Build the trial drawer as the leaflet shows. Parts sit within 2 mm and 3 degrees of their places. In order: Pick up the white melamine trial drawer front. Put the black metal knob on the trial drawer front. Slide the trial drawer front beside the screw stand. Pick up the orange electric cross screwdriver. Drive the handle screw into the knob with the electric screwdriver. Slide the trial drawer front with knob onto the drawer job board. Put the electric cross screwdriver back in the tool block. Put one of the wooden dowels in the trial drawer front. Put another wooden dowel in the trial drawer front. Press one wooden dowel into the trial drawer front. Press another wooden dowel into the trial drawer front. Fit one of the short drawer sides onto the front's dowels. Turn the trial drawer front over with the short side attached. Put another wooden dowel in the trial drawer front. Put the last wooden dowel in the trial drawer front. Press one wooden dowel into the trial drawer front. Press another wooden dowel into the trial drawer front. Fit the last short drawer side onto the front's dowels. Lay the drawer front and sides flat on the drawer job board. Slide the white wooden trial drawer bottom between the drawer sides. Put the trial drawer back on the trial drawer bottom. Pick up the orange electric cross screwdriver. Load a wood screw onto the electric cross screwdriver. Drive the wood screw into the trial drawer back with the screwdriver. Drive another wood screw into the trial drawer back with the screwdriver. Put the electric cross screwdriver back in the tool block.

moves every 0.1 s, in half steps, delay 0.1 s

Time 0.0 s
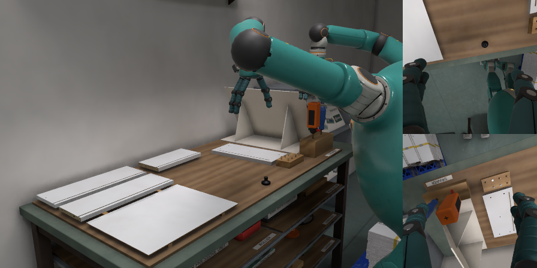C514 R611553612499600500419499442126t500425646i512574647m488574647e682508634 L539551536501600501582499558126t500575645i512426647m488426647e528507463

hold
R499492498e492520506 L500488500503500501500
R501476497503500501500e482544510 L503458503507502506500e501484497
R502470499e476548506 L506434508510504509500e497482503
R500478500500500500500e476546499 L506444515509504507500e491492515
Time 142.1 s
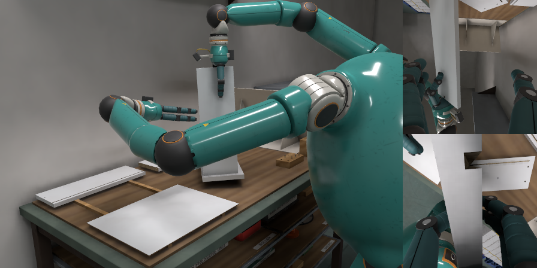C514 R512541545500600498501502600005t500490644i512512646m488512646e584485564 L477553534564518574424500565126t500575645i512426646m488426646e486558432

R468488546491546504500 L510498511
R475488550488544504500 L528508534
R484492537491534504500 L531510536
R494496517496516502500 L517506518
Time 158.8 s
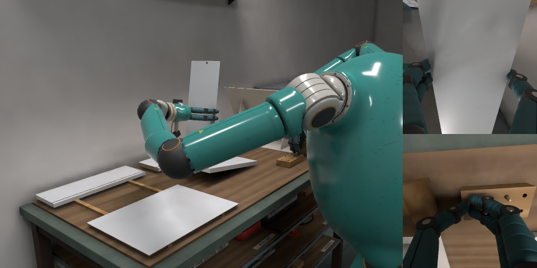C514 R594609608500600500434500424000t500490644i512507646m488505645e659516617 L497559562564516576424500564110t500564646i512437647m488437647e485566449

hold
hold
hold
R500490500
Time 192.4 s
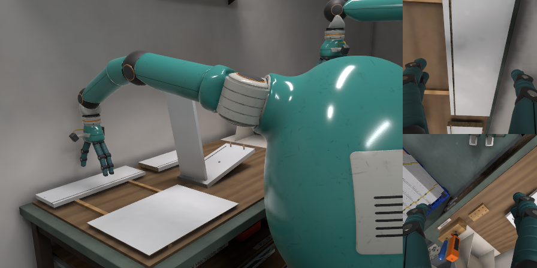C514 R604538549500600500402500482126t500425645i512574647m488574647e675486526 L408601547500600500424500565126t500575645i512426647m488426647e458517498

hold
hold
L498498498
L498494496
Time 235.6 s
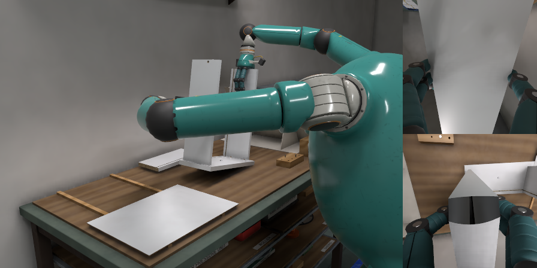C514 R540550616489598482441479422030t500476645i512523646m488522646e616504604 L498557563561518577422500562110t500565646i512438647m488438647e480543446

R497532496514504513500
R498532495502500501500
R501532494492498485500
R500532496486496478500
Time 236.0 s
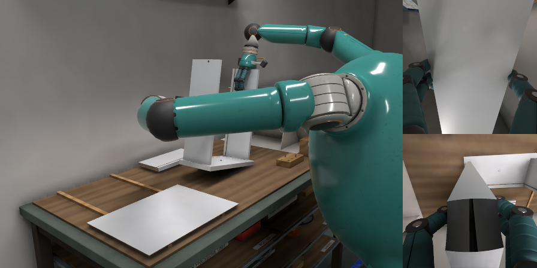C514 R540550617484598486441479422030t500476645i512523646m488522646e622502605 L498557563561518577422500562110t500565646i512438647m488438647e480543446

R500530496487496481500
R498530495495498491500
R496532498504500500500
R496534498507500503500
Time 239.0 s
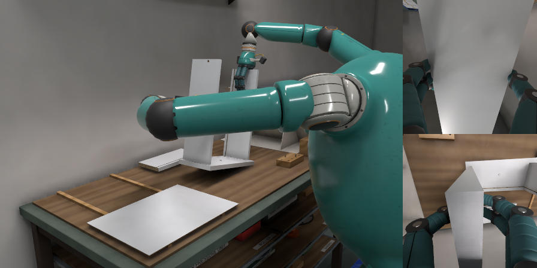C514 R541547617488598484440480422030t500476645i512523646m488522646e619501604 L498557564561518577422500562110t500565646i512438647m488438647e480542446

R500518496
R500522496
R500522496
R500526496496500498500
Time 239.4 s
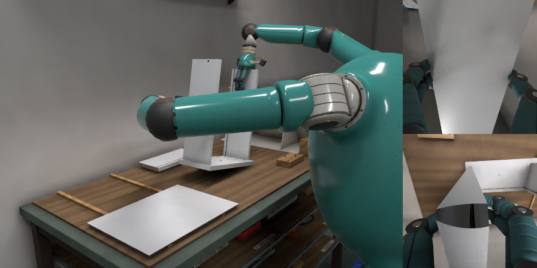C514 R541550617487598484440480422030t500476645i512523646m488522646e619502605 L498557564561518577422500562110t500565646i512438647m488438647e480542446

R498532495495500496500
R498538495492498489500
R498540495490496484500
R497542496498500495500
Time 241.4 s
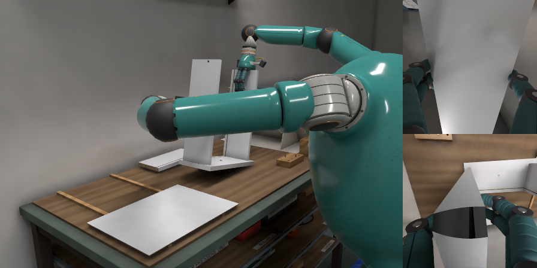C514 R541551616489598481440479423030t500476645i512523646m488522646e617503605 L498557563561518577422500562110t500566646i512438647m488438647e480543446

R497540501502500501500
R496540498503500504500
R497542496504500502500
R499542497503500499500
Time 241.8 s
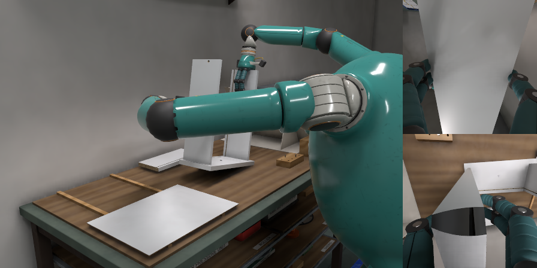C514 R541551616487598482440478423030t500476645i512523646m488522646e619503605 L498557563561518577422500562110t500566646i512438647m488438647e480543446

R500542496
R500542496499500497500e505506503
hold
hold
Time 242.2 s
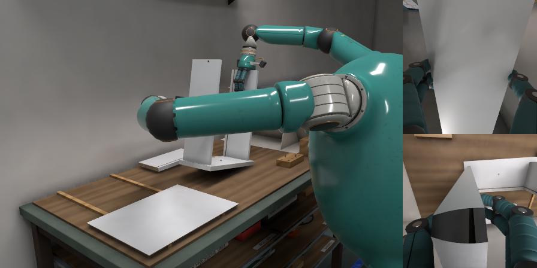C514 R540551616486598484440479423030t500476645i512523646m488522646e619503605 L498557563561518577422500562110t500566646i512438647m488438647e480543446

hold
R501526498
R504512502
R503498504
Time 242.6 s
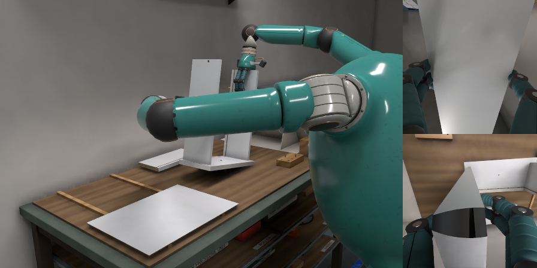C514 R541550616487598483440479423030t500476645i512523646m488522646e619502605 L498557563561518577422500562110t500566646i512438647m488438647e480543446

R505486504
R504486502
hold
hold
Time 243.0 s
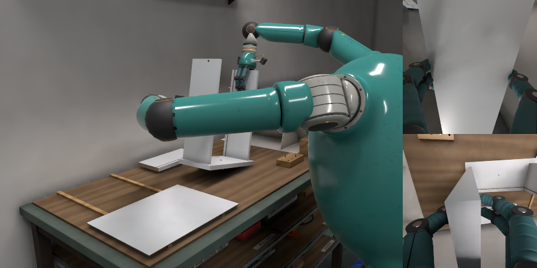C514 R541548617487598484440479423030t500476645i512523646m488522646e620502605 L498557564561518577422500562110t500566646i512438647m488438647e480543446

hold
hold
hold
R521502484t500498500i500502500m500503500 L501500498500500500500
R542500467t500495500i500505500m500506500 L503500499
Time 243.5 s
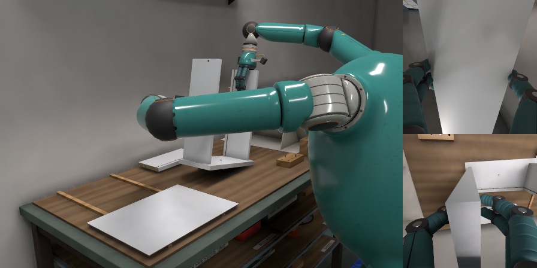C514 R542548616487598484440479423030t500476645i512523646m488522646e620502604 L498557564561518577422500562110t500566646i512438647m488438647e480542446

R552496461e562488505
R552496461e560488500
R552498461m500501500
R547498458
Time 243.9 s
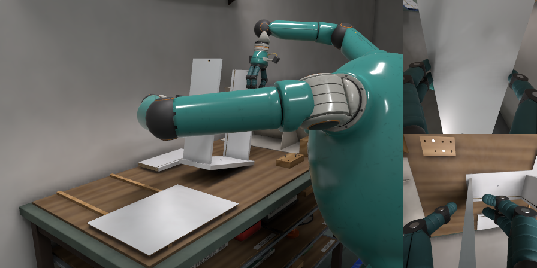C514 R553547608487598484440480423040t500471645i512527646m488528646e633499605 L498557564561518577422500562110t500566646i512438647m488438647e480542446

R524492449501500498500 L498504495503500499500
R499484442502500496500 L494506490504500497500
R474482439505500494500 L491508487506500496500
R457482442505498494500e442474486 L490508484507498495500
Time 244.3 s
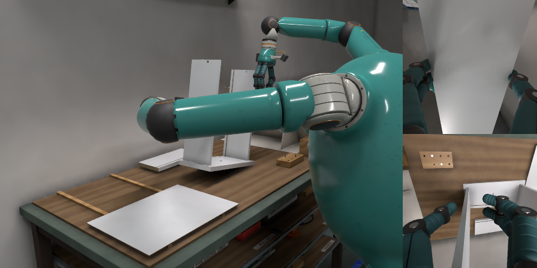C514 R557544596488598486439482423040t500471645i512528646m488528646e639498605 L498558562561516577422500562110t500566646i512438647m488438647e480543445

R449484445505494494500e435474482 L492508479508494493500
R447484448507490495500e430478480 L495512473510490494500i500532500
R446486446510486494500e425480475 L499514471510488494500
R450490443510486494500e427482472 L499516471510488494500
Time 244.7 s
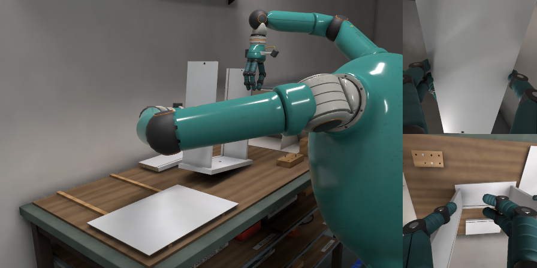C514 R546540584494599491443489418040t500471645i512528646m488528646e625492601 L496560558557508581418500558110t500566646i512438647m488438647e480548439

R451492439510486494500e431482467 L499518469510486494500
R454496438510486494500e435484465 L502518468512486494500
R458498435512484494500e436488463 L504518469512486494500
R461498433511484496500e440486458 L507518472512486494500
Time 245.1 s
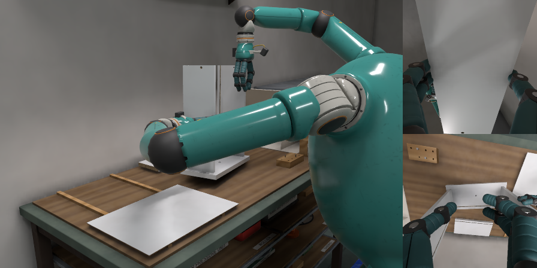C514 R535539571500600498452498412040t500471645i512528646m488528646e609488594 L496563551549499587413500549110t500566646i512438647m488438647e483555428

R468502432509486495500e446486456 L508516473511486496500
R473506432509486495500 L509518471509484495500
R478506430510486498500 L510516474509484495500
R482510431510486498500 L512516475511486496500
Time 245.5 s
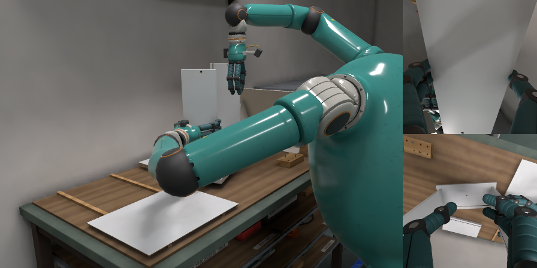C514 R529539555503600506463507407040t500471645i512528646m488528646e596486584 L497566545538491592407500538110t500566646i512438647m488439647e487563418

R484510431508486497500 L515516478510488498500
R487512430508488497500e462490451 L514516480508490497500
R484516431508492497500e465490448 L508516484508494497500
R482516431507496499500 L504514487508496497500
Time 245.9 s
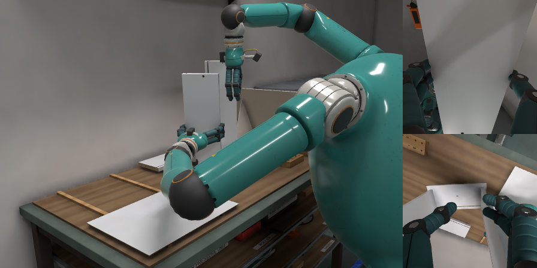C514 R525542540504599514472514405040t500471645i512528646m488528646e587484574 L499568540529484594404500529110t500566646i512439647m488439647e494572411

R481518433505500498500 L500514491506500496500
R483516439505500498500 L501512494505500498500
R489510464 L501508498
hold
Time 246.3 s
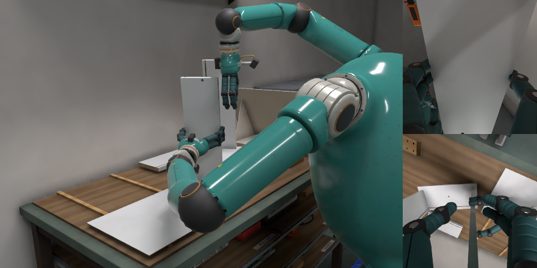C514 R522546526506598518473519406040t500471645i512528646m488528646e578485562 L499570537527479594404500528110t500566646i512439647m488439647e498577409

hold
L503502504500502500500
L501504503
hold
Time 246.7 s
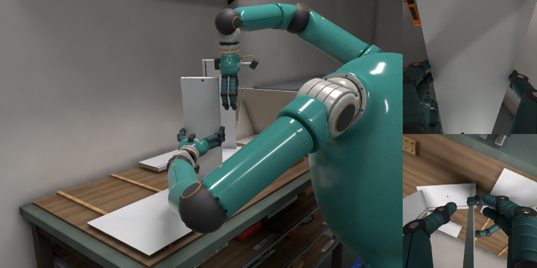C514 R521546526505598518473519406040t500471645i512528646m488528646e577485561 L499570537528479594404500528110t500566646i512439647m488439647e499578409

hold
hold
R499498502
hold
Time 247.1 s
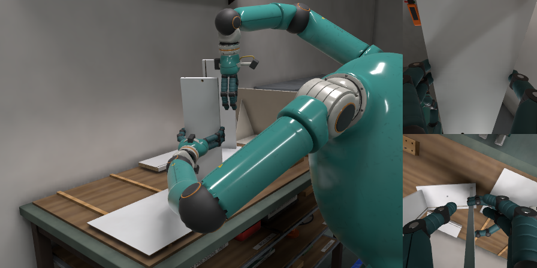C514 R521546526505598518473519406040t500471645i512528646m488528646e577485561 L499570537528479594404500528110t500566646i512439647m488439647e498578409

R500498500
hold
hold
hold
R475500510
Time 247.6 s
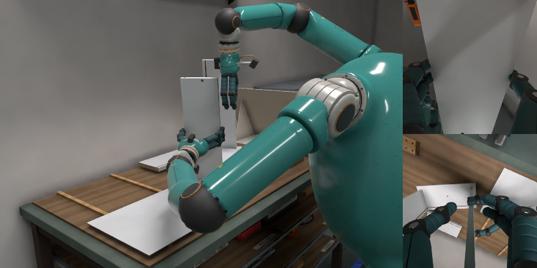C514 R521545526505598518473519406040t500471645i512528646m488528646e577485561 L499570537528479594404500528110t500566646i512439647m488439647e498578409

R449502518499500502500
R440504520e476520475
R440502518
R442500519499498502500
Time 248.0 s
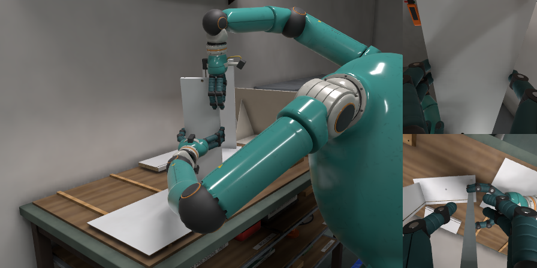C514 R511546529505598517473518405040t500471645i512528646m488528646e573488558 L499571537528479594404500528110t500566646i512439647m488439647e498578409

R444502520
R456510517
R472520511
R488522507
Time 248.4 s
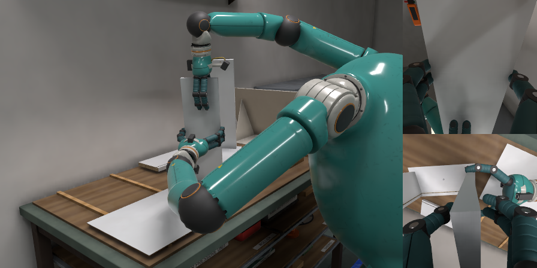C514 R500547533505598517474517405040t500471645i512528646m488528646e567495551 L499571537528479594404500528110t500566646i512439647m488439647e498578409

R497520505499500502500 L502504501501500498500
R503520504498500499500 L502506501
R505522504499500497500 L502506501
R506526505497502488500 L499506502500502500500
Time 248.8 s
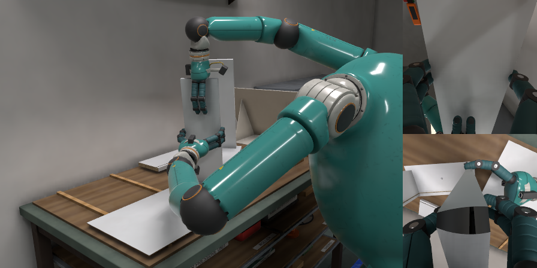C514 R500550533505599517474517405040t500471645i512528646m488528646e566497551 L499571537527478594404500528110t500566646i512439647m488439647e499579409

R507526508495504482500
R501526512497502496500e498508508 L501502503
R493526514502498514500e514486531
R492526516505496522500
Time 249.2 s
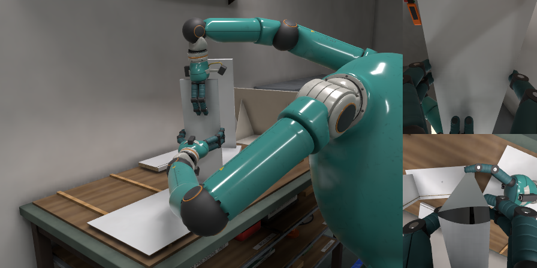C514 R500550533507598516474518405040t500471645i512528646m488528646e565498549 L499571537527478594404500528110t500567645i512439647m488439647e499579409

R493526514504496520500
R501526512499500502500
R509528509493504483500
R510526507492504476500
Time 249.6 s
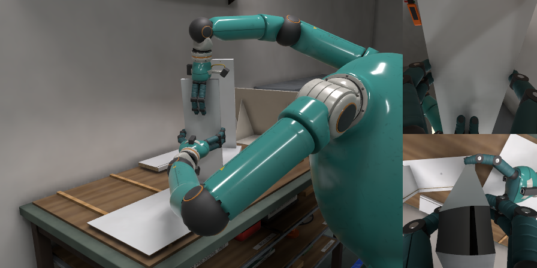C514 R499550533500598518473518405040t500471645i512528646m488528646e568495553 L499571537527478594404500528110t500567645i512439647m488439647e499579409

R509526509492504479500
R501524512497500496500
R495526515503496512500
R492526516504496520500
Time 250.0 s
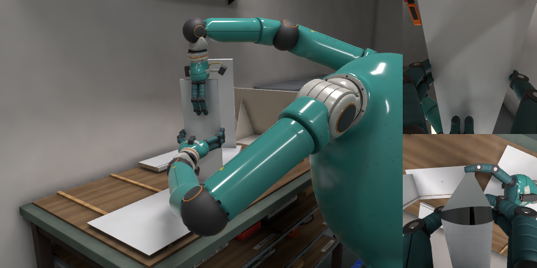C514 R500550533507598517474518405040t500471645i512528646m488528646e565498549 L499571537527478594404500528110t500567645i512439647m488439647e499579409

R494526513503498521500
R499528511500500509500
R505530509496500494500e497508505
R505532509494500488500
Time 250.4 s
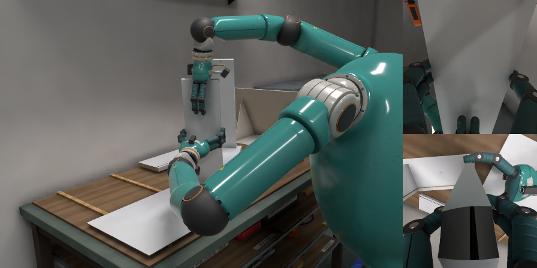C514 R499550533497598519473517405040t500471645i512528646m488528646e568495554 L499571537527478594404499528110t500567645i512439647m488439647e499579409

R505530509496502489500
R504530511
R503530512499500497500
hold
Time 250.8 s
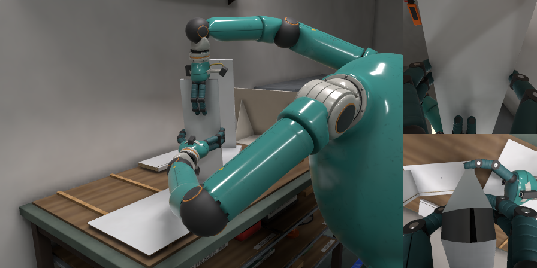C514 R499551533504598517473517405040t500471645i512528646m488528646e566496551 L499571537527478594404500528110t500567645i512439647m488439647e499579409

hold
R500516509
R499502506
R498488504
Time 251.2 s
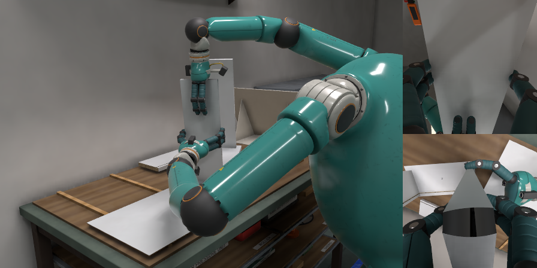C514 R499550533504598517474518405040t500471645i512528646m488528646e566496551 L499571537527478594404500528110t500567645i512439647m488439647e499579409

R499478502
R501482498
hold
R500500500
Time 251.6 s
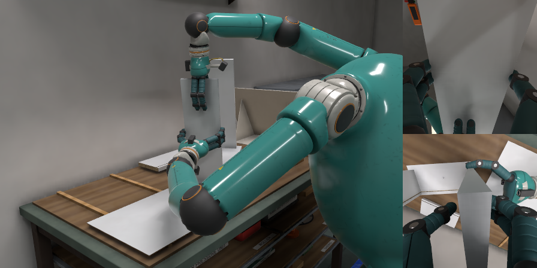C514 R499547533504598517474517405040t500471645i512528646m488528646e567495550 L499571537528478594404500528110t500567645i512439647m488439647e499579409

hold
hold
hold
R499504502
hold
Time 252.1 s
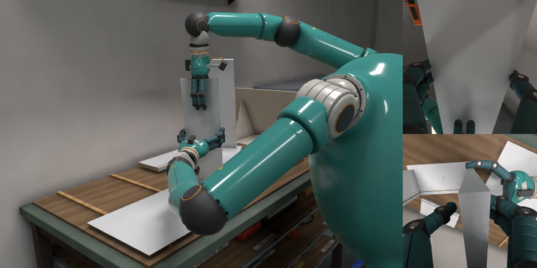C514 R499546533504598517474517405040t500471645i512528646m488528646e567495550 L499571537528478594404500528110t500567645i512439647m488439647e499579409

R500504500
hold
hold
hold
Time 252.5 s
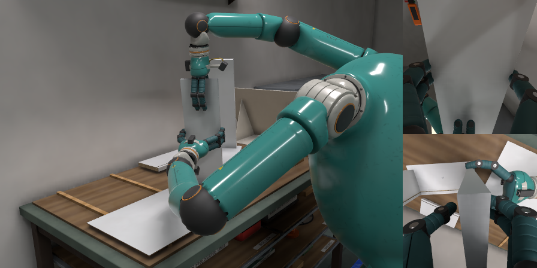C514 R499547533504598517474517405040t500471645i512528646m488528646e567495550 L499571537528478594404500528110t500567645i512439647m488439647e499579409

E508502
E532508
E565516
E595523
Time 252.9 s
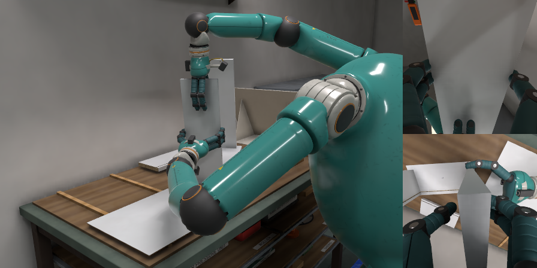C514 R499547533504599517474517405040t500471645i512528646m488528646e567495550 L499571537528478594404500528110t500567645i512439647m488439647e499579409

E610526
R499502502 E605525
E581519
hold
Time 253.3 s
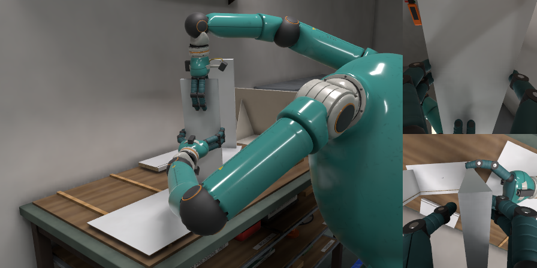C514 R499547533504599517474517405040t500471645i512528646m488528646e566496550 L499571537528478594404500528110t500567645i512439647m488439647e499579409

hold
hold
hold
hold
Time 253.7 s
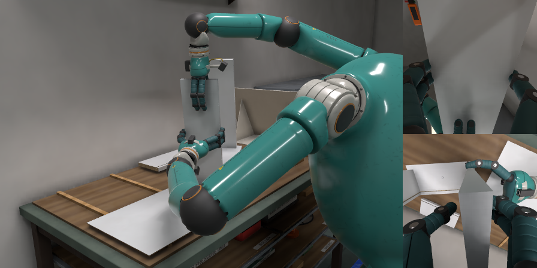C514 R499547533504599517474517405040t500471645i512528646m488528646e566496550 L499571537528478594404500528110t500567645i512439647m488439647e499579409

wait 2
R528494489
R558488481e534460538
R570484478e540454540
R567486478e538464532
